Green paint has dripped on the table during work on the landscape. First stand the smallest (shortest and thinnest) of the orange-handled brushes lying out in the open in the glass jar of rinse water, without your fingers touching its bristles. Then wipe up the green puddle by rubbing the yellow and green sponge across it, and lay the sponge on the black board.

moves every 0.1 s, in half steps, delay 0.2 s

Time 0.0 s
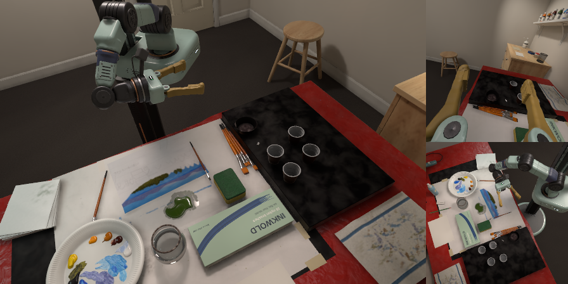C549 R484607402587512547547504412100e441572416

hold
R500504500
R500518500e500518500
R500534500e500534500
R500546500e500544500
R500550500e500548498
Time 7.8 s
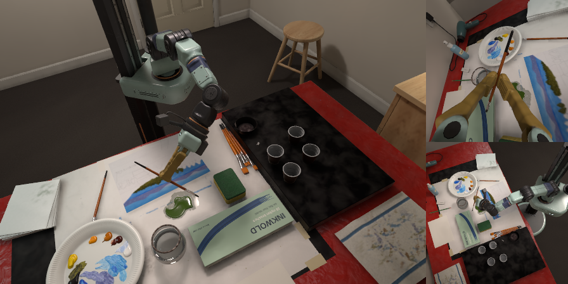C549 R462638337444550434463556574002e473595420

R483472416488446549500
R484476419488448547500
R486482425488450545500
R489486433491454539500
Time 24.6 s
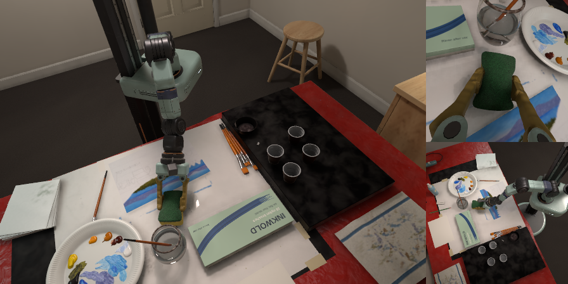C549 R462677342493569428401500510048e460596415

R538504523
R548502528
R552502528
R550504526
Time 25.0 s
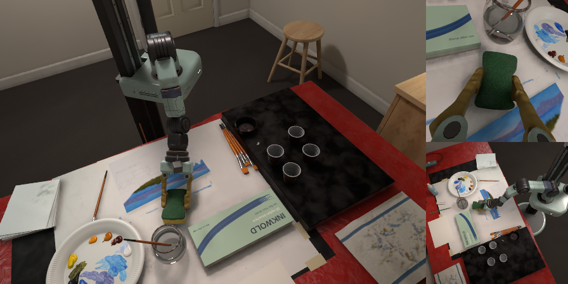C549 R468677346492569428401500511048e464595417

R537504519
R521504512
R496504498
R475504486
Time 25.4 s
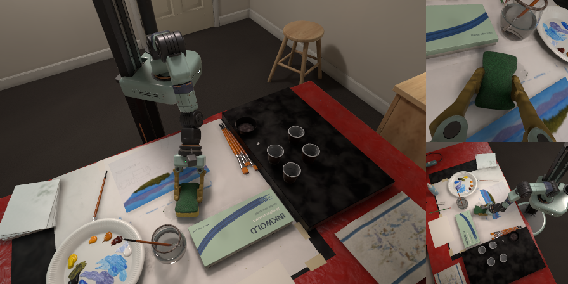C549 R475677350492569428401500510048e469595419

R460502477
R454502472
R452504472
R454504474
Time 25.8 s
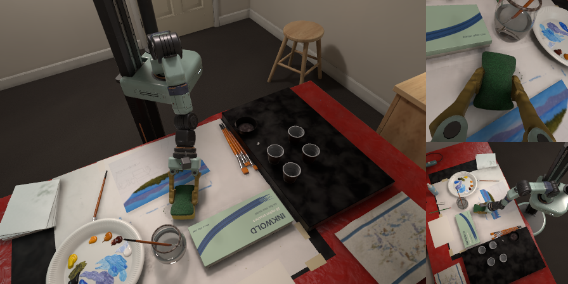C549 R468677346493569428401500510048e464595417

R467502481
hold
R511504507
R531504518
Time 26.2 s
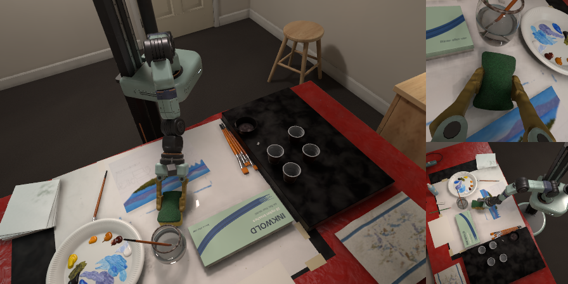C549 R462677342493569428401500510048e460596415

R544504526
R550504528
R552502528
R550500528
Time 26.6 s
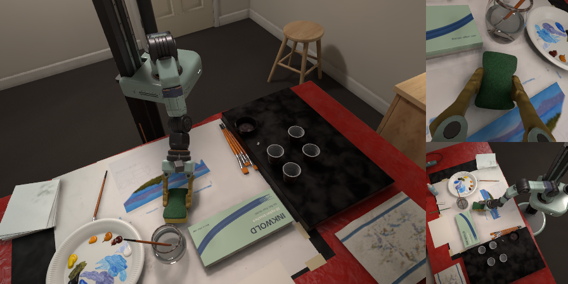C549 R469677346492569428401500511048e465595417

R544492524
R540480521502498500500
R543466519500492500500
R546458522500488500500
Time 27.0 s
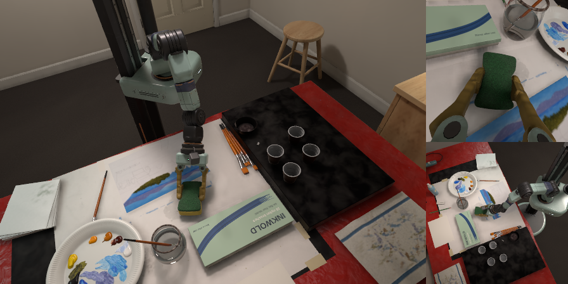C549 R479674352493569428400500509048e470593420

R556456527500482500500
R562460527500480500500
R550472522500482500500
R535482515500488498500
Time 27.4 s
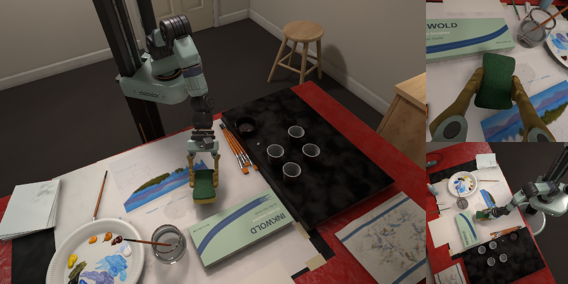C549 R491666358502569428400499497047e473586427

R518492505500494498500
R506498500
hold
hold
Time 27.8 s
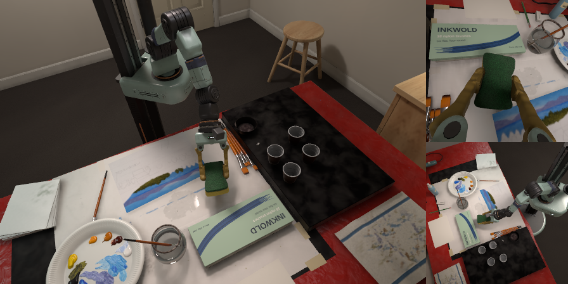C549 R494664359505569428400500493047e474584429

R511494511500494500500
R526488526500490500500
R547478546500482500500
R563470563500476500500
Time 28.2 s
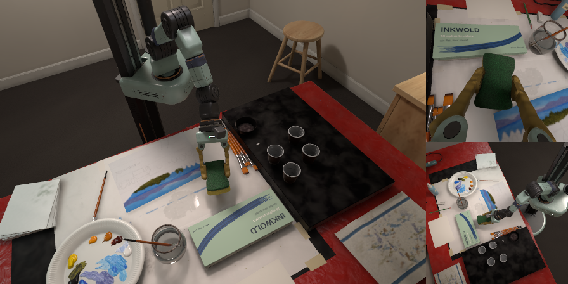C549 R497663361508569428401500489047e474582430

R574468574500470500500
R580472581500468498500
R582478583500466498500
R581482587500466498500
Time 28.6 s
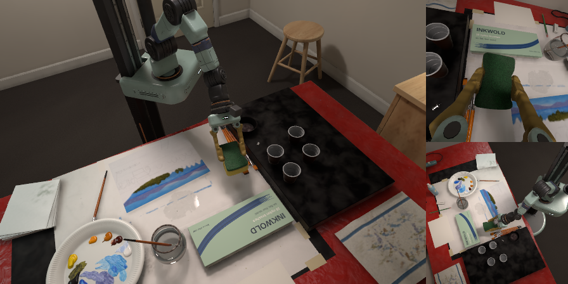C549 R513656379524569431406500467047e476576440

R581490589500464498500
R581496591500464500500
R581504591502464500500
R579512591502464500500
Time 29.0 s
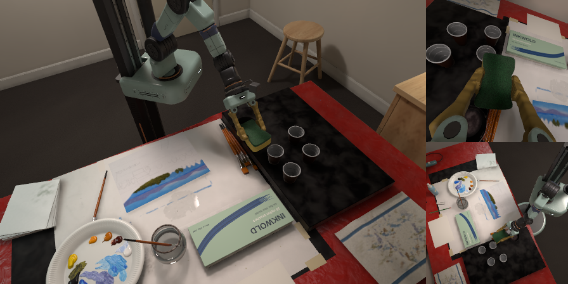C549 R530654398540568439417500445047e478574448

R577518592502466500500
R573524590502468500500
R562532577502472500500
R547540560502478500500
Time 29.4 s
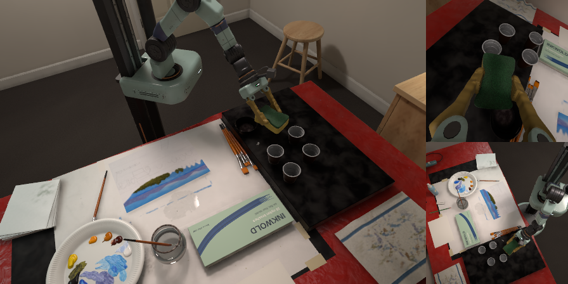C549 R544658414551569449430499429047e484576454

R529542536502486500500
R513542517502492500500
R504532504
R500518500502498500538
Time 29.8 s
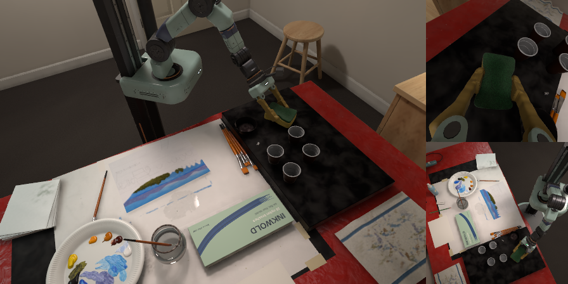C549 R550668423556569455438499422047e491582456

R500508500
R500502500500500500500
hold
hold
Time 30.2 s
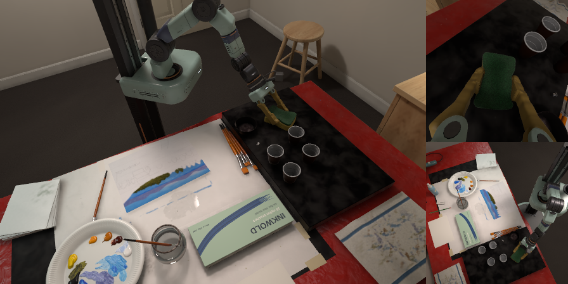C549 R550669423556570455438500421048e492584455

hold
hold
hold
hold
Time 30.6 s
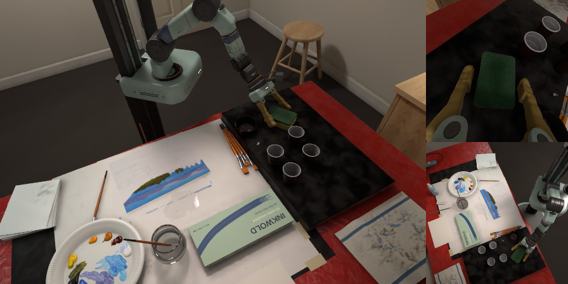C549 R550669423556570455438500421085e492584455

hold
R494492506
R487482511
R479464516
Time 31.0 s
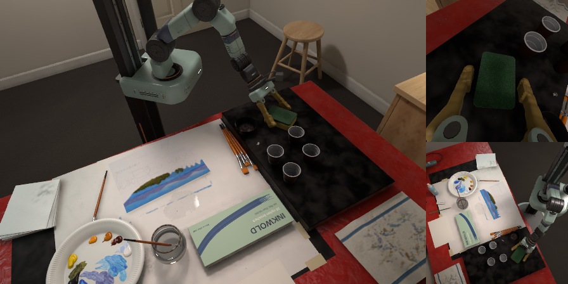C549 R550668424556570455438500421085e492583455

R472448520
R472432520
R479426516
R485440513
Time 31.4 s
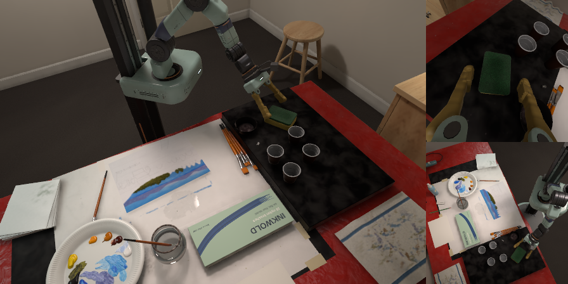C549 R545658427556569455438500421085e483575459

R491460507
R498480502
hold
hold
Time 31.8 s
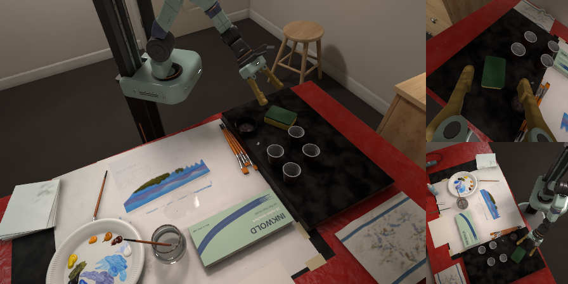C549 R543648429556570456438500421085e476570461

R500500500
hold
hold
hold
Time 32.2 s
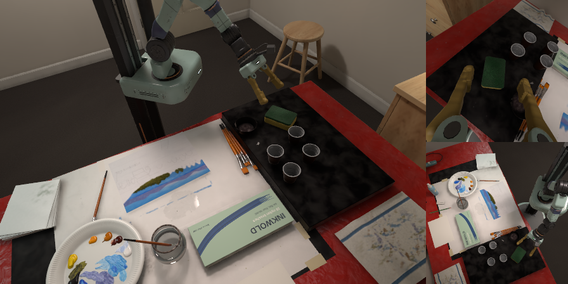C549 R543648429556570455438500421085e476570461

hold
hold
hold
hold
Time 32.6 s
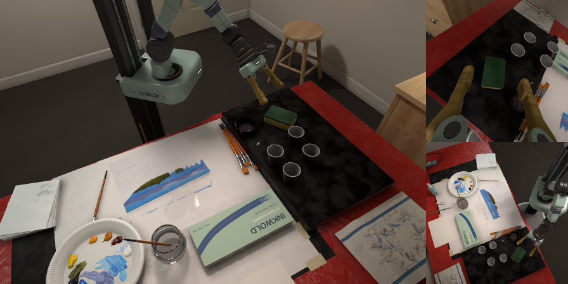C549 R543648429556570455438500421085e476570461

hold
hold
hold
hold
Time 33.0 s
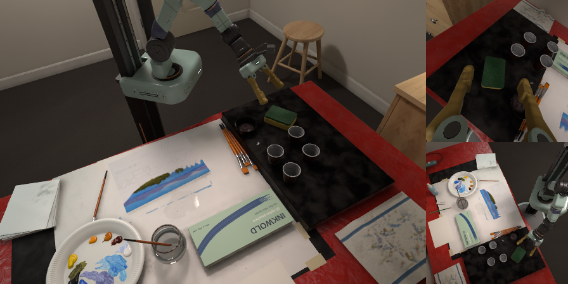C549 R543648429556570455438500421085e476570461

hold
hold
hold
hold
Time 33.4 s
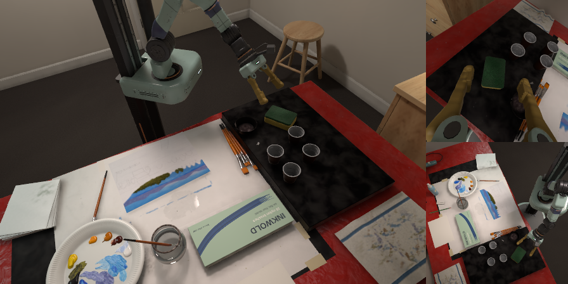C549 R543648429556570455438500421085e476570461

done
